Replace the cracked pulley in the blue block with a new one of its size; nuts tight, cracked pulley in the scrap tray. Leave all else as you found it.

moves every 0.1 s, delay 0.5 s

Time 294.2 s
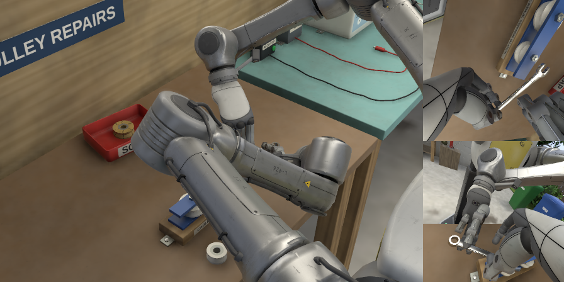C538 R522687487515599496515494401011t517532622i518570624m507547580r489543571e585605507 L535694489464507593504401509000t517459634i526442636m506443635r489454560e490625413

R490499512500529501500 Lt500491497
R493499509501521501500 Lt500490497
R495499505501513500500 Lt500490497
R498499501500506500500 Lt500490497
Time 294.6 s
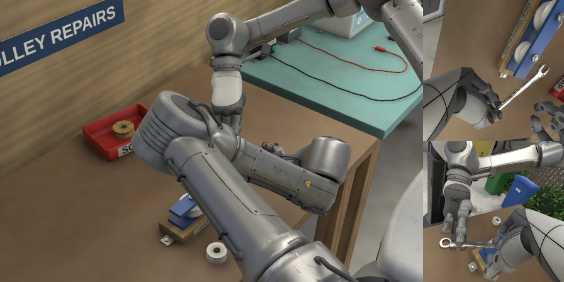C538 R517686493512599490473494404011t517532622i518570624m507547580r489544571e594607511 L536694489464507593504401510000t517459634i526442636m506443635r489454560e490625413

Lt500490497
Lt500490497
Lt500490497
L501500498t499490497
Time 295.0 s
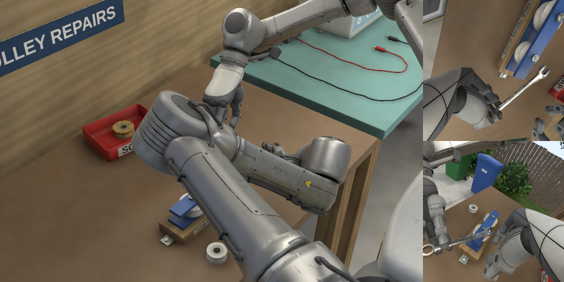C538 R513686498508599487440494420011t517532622i518570624m507547580r489544571e600606512 L536694489464507593504401509000t517459634i525442636m506443635r489454560e490625413

L501503496502499502500t499490497
L502506494503498504500t499490497
L503508493504497505500t499490497m500502499
L504508493505497506500t499490497i499508497
L504508493505497506500t499490497
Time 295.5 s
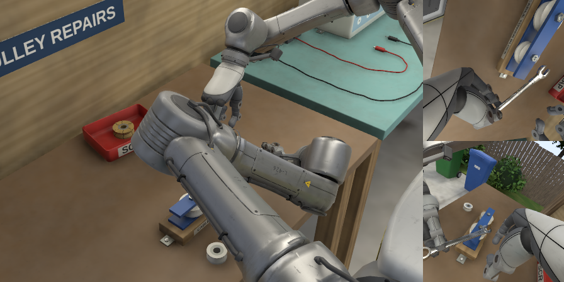C538 R513686498507599487438494422011t517532622i518570624m507547580r489544571e601607512 L536694489464507593504401509000t517459634i525442636m506443635r489454560e490625413

L503507494504497505500t499490497
L502506495t499490496
L502504496t499490496
L501503497t499490496
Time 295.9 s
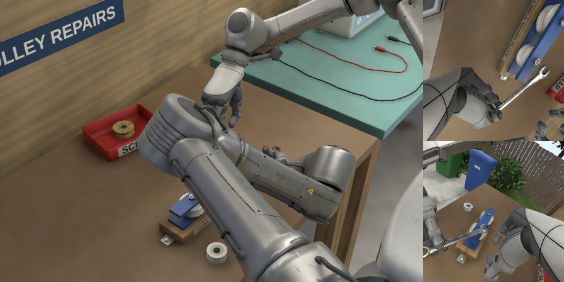C538 R513686498507599487438494422011t517532622i518570624m507547580r489544571e601607512 L536697487461501592509401505000t517459634i525442636m506443635r489454560e494629416

L502502497t499490497
L502501497t499490497
L501501498t499490497
L499501500t499490497
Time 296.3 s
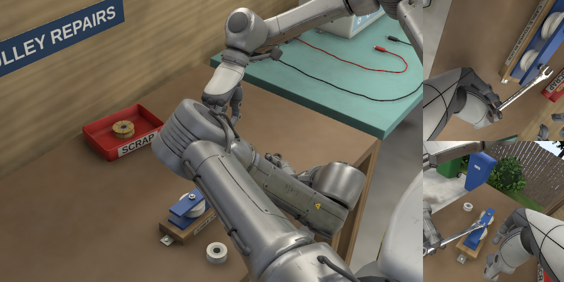C538 R513686498507599487438494422011t517532622i518570624m507547580r489544571e601607512 L537700485458495591515401501000t517459634i526442636m507443636r489454560e497632418

L498501501t499490497
L498501501t499490497
L498501501t499490497
L498500501499500500500t499490497
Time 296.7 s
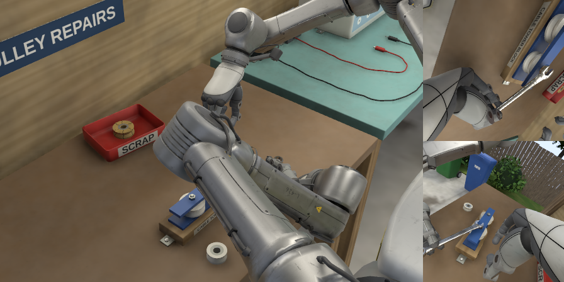C538 R513686498507599487438494422011t517532622i518570624m507547580r489544571e601607512 L538701484458495591515401501000t517459634i526442636m507443636r489454560e498633418

L498499501498500499500t499490497
L500498499496500496500t499490497
L501497498494500493500t499490497
L501494497492500492500t499490497
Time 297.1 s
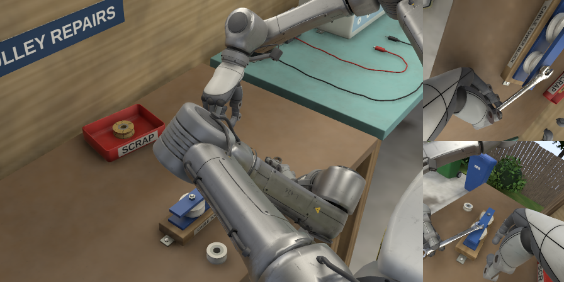C538 R513686498507599487438494422011t517532622i518570624m507547580r489544571e601607512 L537702485458495591515401501000t517459634i526443636m507443636r489454560e497634418

L501494497493500492500t499490497
L501496496495500494500t499490497
L501498497498500497500t499490497
L500499498502500500500t499490497
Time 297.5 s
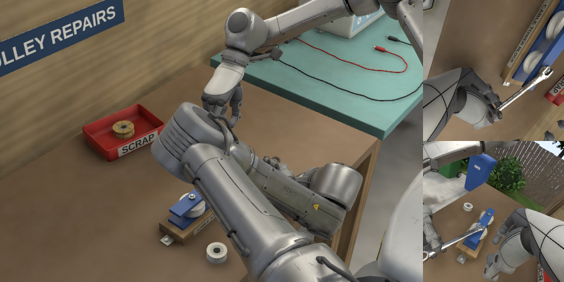C538 R513686498507599487438494422011t517532622i518570624m507547580r489544571e601607512 L537702486458500591511401505000t517459634i526442636m507443636r489454560e495632416

L499500499503500502500t499490496
Lt499490496
Lt499490497
L500499498t499490497
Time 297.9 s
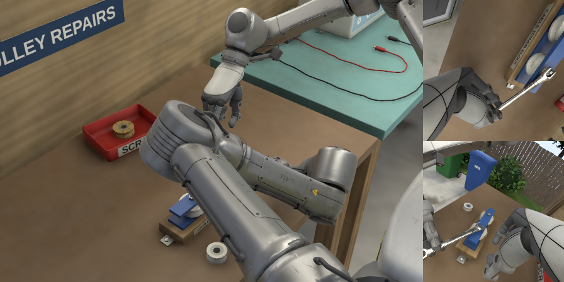C538 R513686498507599487438494422011t517532622i518570624m507547580r489544571e601607512 L537701485458513590501401514000t517459634i526443636m507442636r489454560e492630414

Lt499490497
Lt499490497
Lt499490497
L503498501t499490497
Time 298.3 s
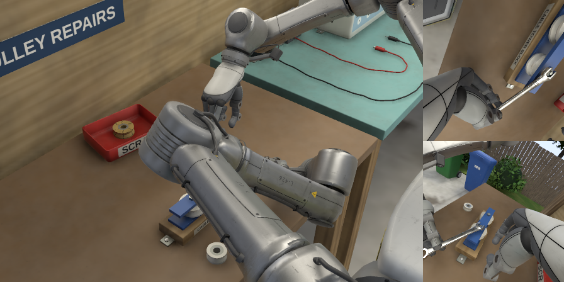C538 R513686498507599487438494422011t517532622i518570624m507547580r489544571e601607512 L537701485458510590502401512000t517459634i526443636m507442636r489454560e492631415

L505496503t499490497
L506492504500500501500t499490497
L505488503500501502500t499490497
L501489500504501505500t499490497
L497493496507502507500t499490497
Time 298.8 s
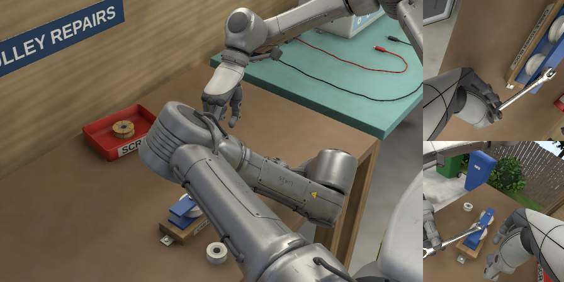C538 R513686498507599487438494422011t517532622i518570624m507547580r489544571e601607512 L537701485458510590502401512000t517459634i526443636m507442636r489454560e492631415

L496498494509502508500t499490497i498508497
L496502494508501507500t499490496
L497503496505501504500t499490496
Lt499490497
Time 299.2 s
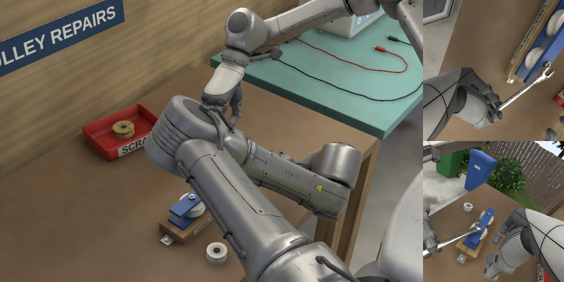C538 R513686498507599487438494422011t517532622i518570624m507547580r489544571e601607512 L539698487459507591506401510000t517459634i526443636m507442636r489454560e495628416

L500499498t499490497
Lt499490497
Lt499490497i497508497
Lt499490497
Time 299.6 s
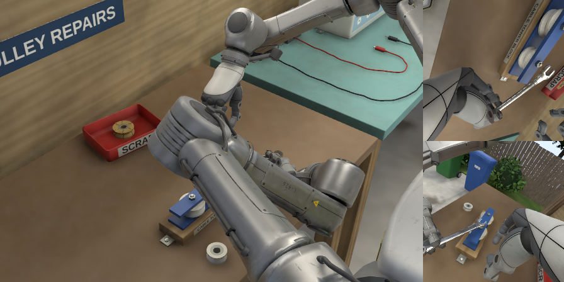C538 R513686498507599487438494422011t517532622i518570624m507547580r489544571e601607512 L537698485461494592515401500000t517459634i527443636m507443636r489454560e496630417

Lt499490497
L500500498501500498500t499490497
L501502498501501496500t499490496
L500503498501502496500t499490496
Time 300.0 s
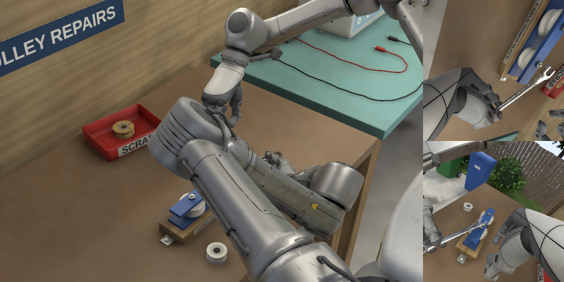C538 R513686498507599487438494422011t517532622i518570624m507547580r489544571e601607512 L537698485461494592515401499000t517459634i526443636m507443636r489454560e496630417

L500503498501502496500t499490497
L500503498t499490497
L501503498t499490497m500502499
L502502497t499490497
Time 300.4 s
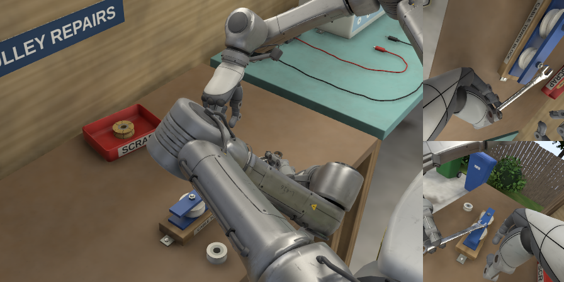C538 R513686498507599487438494422011t517532622i518570624m507547580r489544571e601607512 L537698485461494592512401499000t517459634i525442636m507443636r489454560e494631416

L502502496t499490497
Lt499490497
L500501499t499490497
L499501500t499490496
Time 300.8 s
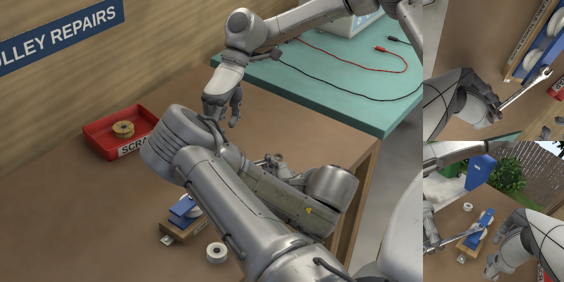C538 R513686498507599487438494422011t517532622i518570624m507547580r489544571e601607512 L537700485463495593508400498000t517459634i525442636m507443635r489454560e493633415

L498501501t499490496
L498501501t499490497
L498501501t498490497
L498501501499500499500t498490497
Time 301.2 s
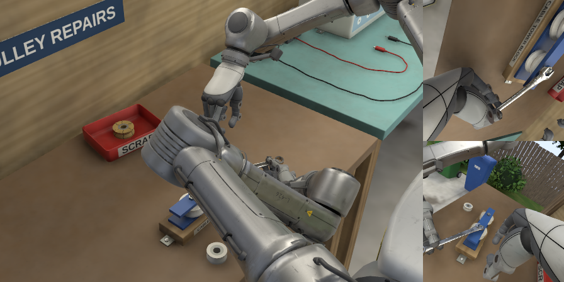C538 R513686498507599487438494422011t517532622i518570624m507547580r489544571e601607512 L538701484463495593508400498000t517459634i525443636m507443636r489454560e493634415

L499500501497500498500t498490497i499507497
L500498499495500496500t498490497
L501496498494500493500t498490497
L501494497493500491500t498490497
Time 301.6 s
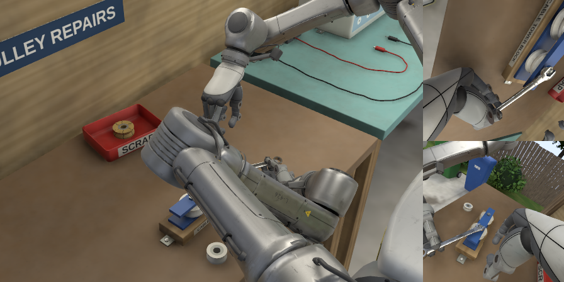C538 R513686498507599487438494422011t517532622i518570624m507547580r489544571e601607512 L537702485463495593508400498000t517459634i525443636m507442636r489454560e493634415

L501494497493500492500t498490497
L501496496495500494500t498490497
Lt498490497
L500500498501500500500t498490496
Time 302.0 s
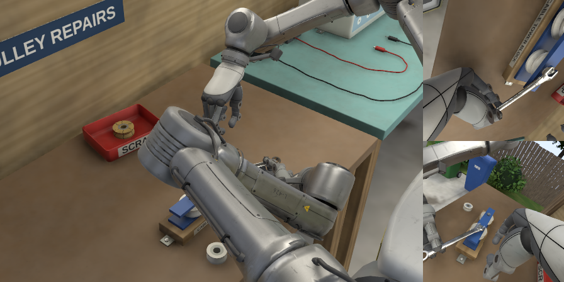C538 R513686498507599487438494422011t517532622i518570624m507547580r489544571e601607512 L537702486462503593502400504000t517459634i526443636m507442636r489454560e491632414

L500500499503500502500t498490496
Lt498490497
L500499498t498490497
Lt498490497
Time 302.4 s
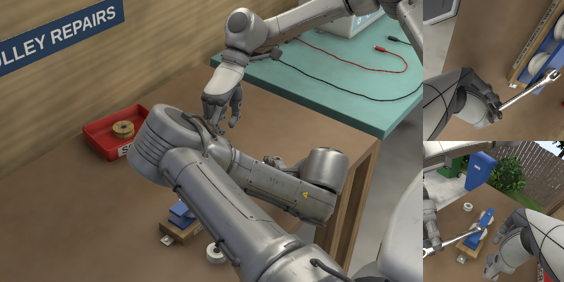C538 R513686498507599487438494422011t517532622i518570624m507547580r489544571e601607512 L537701485463513592493401511000t517459634i526443635m507442636r489454560e488630412

Lt498490497
L501498500t498490497
L504497502t498490497
L506494503500500501500t498490497
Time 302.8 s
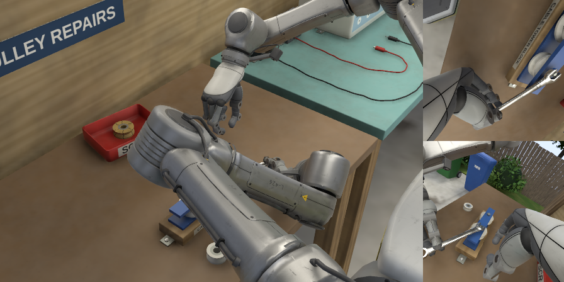C538 R513686498507599487438494422011t517532622i518570624m507547580r489544571e601607512 L537701485463510592495401509000t517459634i526443635m507442636r489454560e488631412

L505491502500501504500t498490496m500504498
L503490501500501507500t498490496
L500491499503501511500t498490497m500503499
L497494496506501512500t498490496
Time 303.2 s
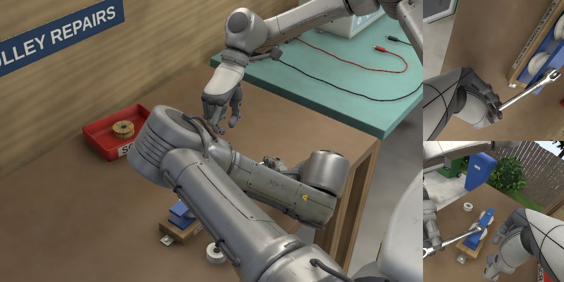C538 R513686498507599487438494422011t517532622i518570624m507547580r489544571e601607512 L537701485463510592495401509000t517459634i526443635m507442636r489454560e489631412

L495499494508500510500t498490496
L496503494508500507500t498490497
Lt498490497
Lt498490497
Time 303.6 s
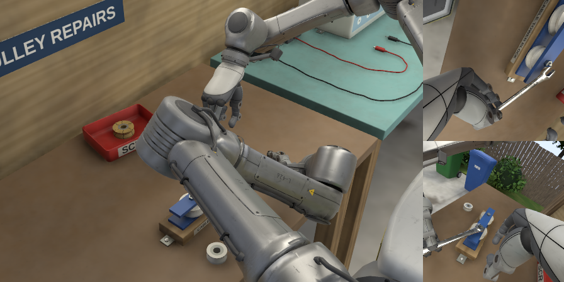C538 R513686498507599487438494422011t517532622i518570624m507547580r489544571e601607512 L539698486463505593505400508000t517459634i526443636m507443635r489454560e493627415

L500499499t498490497
Lt498490497
Lt498490497
L500500498500500498500t498490497
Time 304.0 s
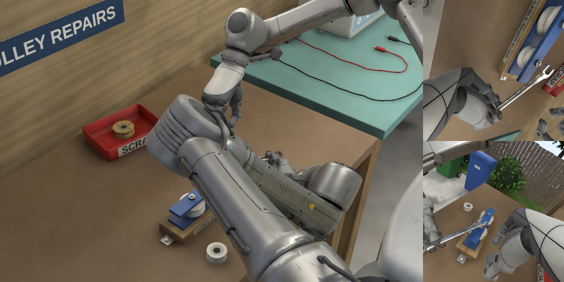C538 R513686498507599487438494422011t517532622i518570624m507547580r489544571e601607512 L537698485464493593515401498000t517459634i526443636m507443636r489454560e495629416

L500502499500501496500t499490497
L500503499500501495500t499490497
L500503498500501496500t499490497
L500504498t499490496
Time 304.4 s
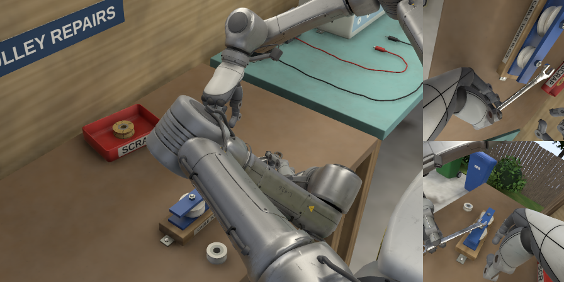C538 R513686498507599487438494422011t517532622i518570624m507547580r489544571e601607512 L537698485464493593515401498000t517459634i526443636m507443636r489454560e495629416

L501504498500500499500t499490496
L502502497t499490497
L502501497t499490497
L501501497t499490497
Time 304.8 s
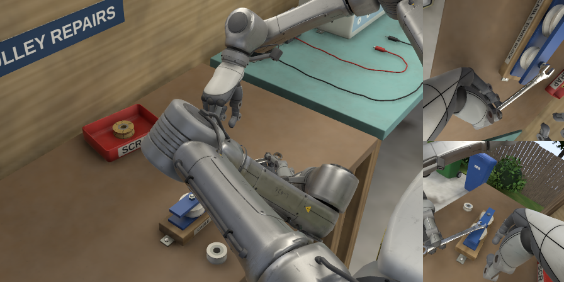C538 R513686498507599487438494422011t517532622i518570624m507547580r489544571e601607512 L537699485464495593509400498000t517459634i526443636m507443636r489454560e493631415

L500501498t499490497
L499501500t499490497
L499501501t499490497
L498501501t499490496
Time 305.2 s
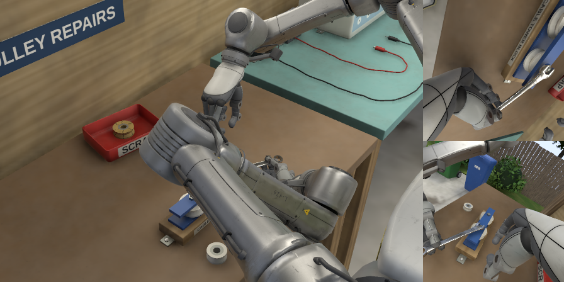C538 R513686498507599487438494422011t517532622i518570624m507547580r489544571e601607512 L537701484464495593508400498000t517459634i526443636m507443636r489454560e493632415

L498501501t499490496
L498501501499500499500t499490496
L499500501498500498500t499490497
L499498500496500496500t499490497
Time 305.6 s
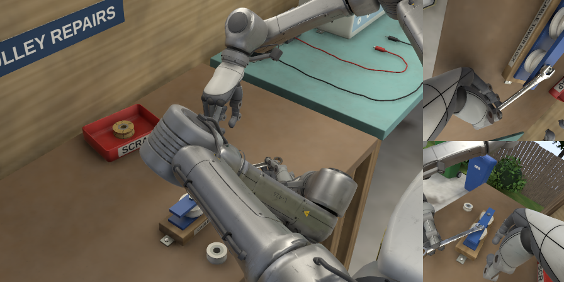C538 R513686498507599487438494422011t517532622i518570624m507547580r489544571e601607512 L537702485464495593508400498000t517459634i526443636m507443636r489454560e493633415

L501496498494501493500t499490497
L501494497492501491500t499490497m499504498
L501494497493500492500t499490497
L501496496495500494500t499490497
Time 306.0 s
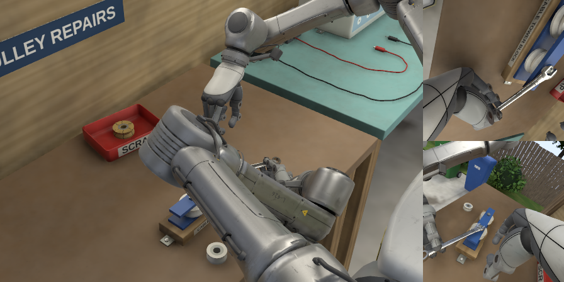C538 R513686498507599487438494422011t517532622i518570624m507547580r489544571e601607512 L536703486464497593507400500000t517459634i526443636m507442636r489454560e492633415

Lt499490497
L500499498502500501500t499490497
L499500499t499490497
L499500499502500501500t499489497
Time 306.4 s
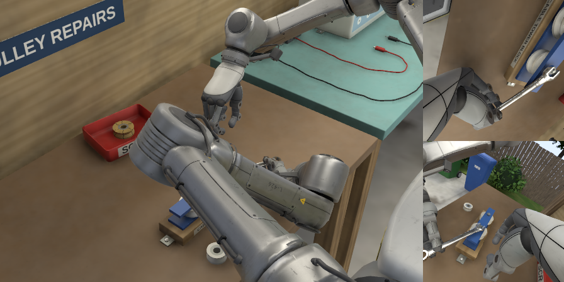C538 R513686498507599487438494422011t517532622i518570624m507547580r489544571e601607512 L537702485465510593496401510000t517459634i526443635m507442636r489454560e488629412

Lt499489496
L500499498t499490496
Lt499490496
L501499497500501500500t500482493i497510496m500507496r500500502
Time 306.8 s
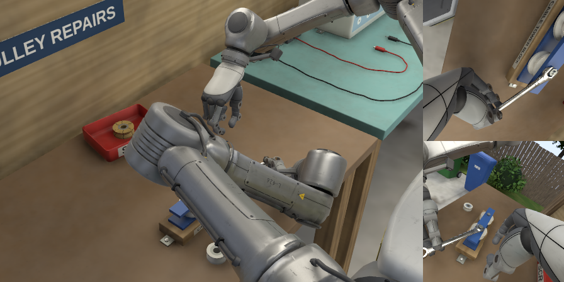C538 R513686498507599487438494422011t517532622i518570624m507547580r489544571e601607512 L537702485465511593495401510000t517459634i526443635m507442636r489454560e487629411

L501499492500505500500t502469485i495517492m499514492
L502499487500510501500t504459477i494522489m498519489
L502499484500513500500t504459477r500500499
L501499483500515500500t504460477
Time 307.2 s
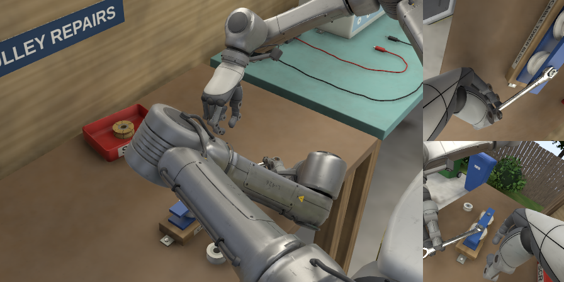C538 R513686498507599487438494422011t517532622i518570624m507547580r489544571e601607512 L537702485465510593495401509000t517459634i526443635m507442636r489454560e487630411

L500499481500516500500t504460477m498519489
L499499480500517500500t504460477e477496478
L498500479500517500500t504460477e476496476
L497500480501517500500t504460477e477497475
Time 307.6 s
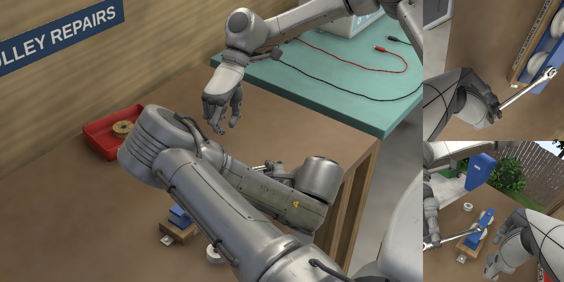C538 R513686498507599487438494422011t517532622i518570624m507547580r489544571e601607512 L538702481477510597497401510000t517457633i525443635m507443635r489454561e483628408

L496499480501517500500t504460477
L495499480500517500500t503460477m499519488
L494499480500518500500t503460477
L493499481500518500500t503460477
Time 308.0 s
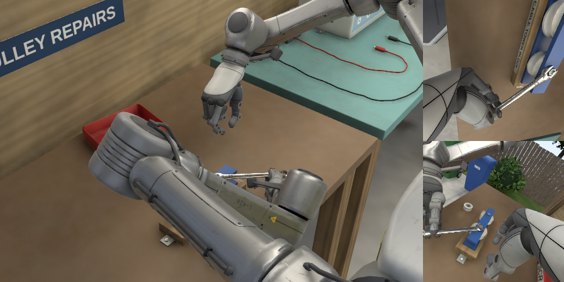C538 R513686498507599487438494422011t517532622i518570624m507547580r489544571e601607512 L539702473501511599499401511000t517457633i525443635m506443635r489454560e473626399

L491500481500517500500t503460477
L491499482500517500500t503460477
L490499483500517500500t503460477
L489499483500517499500t503460477
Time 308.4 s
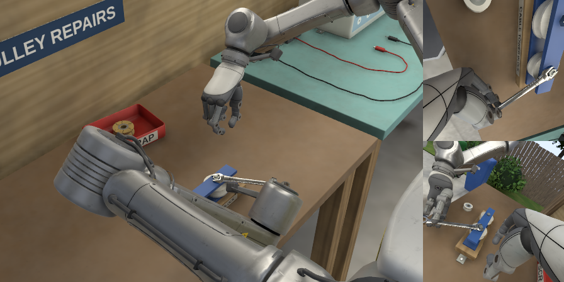C538 R513686498507599487438494422011t517532622i518570624m507547580r489544571e601607512 L538702466526510596502401510000t517457633i525443635m506443635r489454560e464625388

L487499484500517499500t503460477
L487499484500517500500t503460477
L486499485500517500500t503460477
L485499486500517500500t503461478
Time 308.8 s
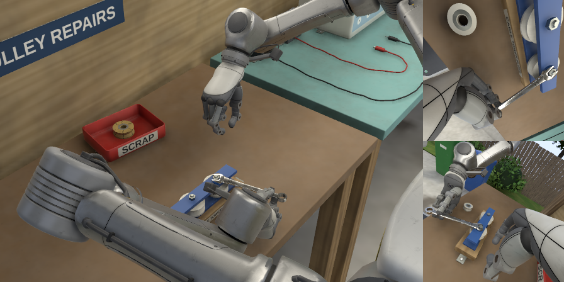C538 R513686498507599487438494422011t517532622i518570624m507547580r489544571e601607512 L535702458549511587504401510000t517457633i525443635m506443635r489454560e456623375

L484499487501518500500t502461478
L484499488501517500500t502461478
L483499489500516500500t502460478
L484499490500516500500t502460478
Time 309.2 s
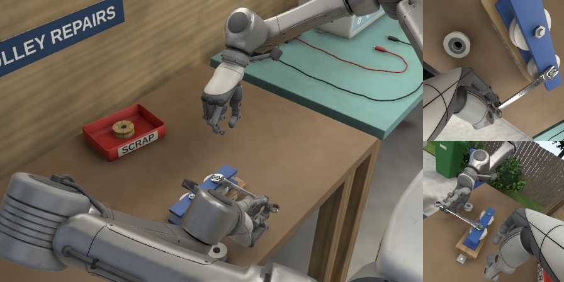C538 R513686498507599487438494422011t517532622i518570624m507547580r489544571e601607512 L530702452569510572506401509000t517457633i525444635m506443635r489454560e452623363

L484499492500515500500t502461478
L485499493500513500500t502461478m499520488
L486499494500512499500t502461478
L487499495500511499500t502461478e501501505
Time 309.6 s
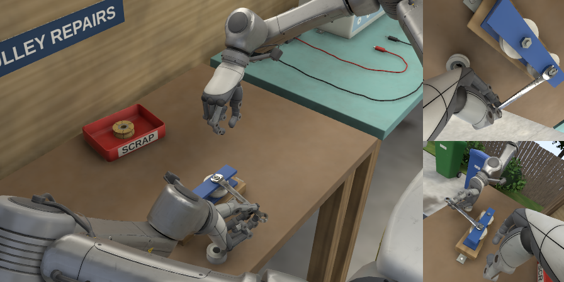C538 R513686498507599487438494422011t517532622i518570624m507547580r489544571e601607512 L524702447584510553508401506000t517457633i525444635m506443635r489454560e449624356

L488500496500510500500t502461478e502500508
L490499496501508500500t502461478
L491499497501507500500t502461478
L492499497500506500500t502461478
